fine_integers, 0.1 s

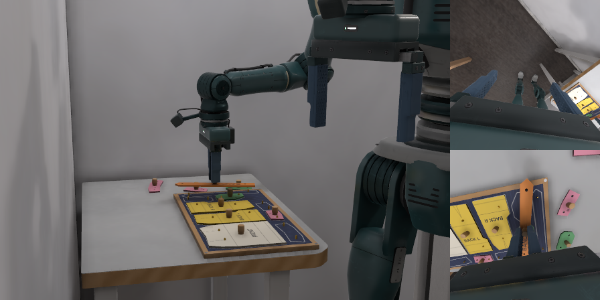R 190 -460 65, -1 0 -100, -45 -89 0, 11. L 517 169 307, 0 0 -100, 0 -100 0, 110. Base. Camera 1091 579 423, -65 -73 -21, -74 67 0
19030,-46008,6488,30555,-7194,-97,1141,51694,16917,30681,31408,16,4,11000,0,0,0

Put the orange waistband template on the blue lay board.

15961,-47873,5653,31088,-4387,-75,0,51700,16920,30677,31416,15,11,11000,5,-2,0
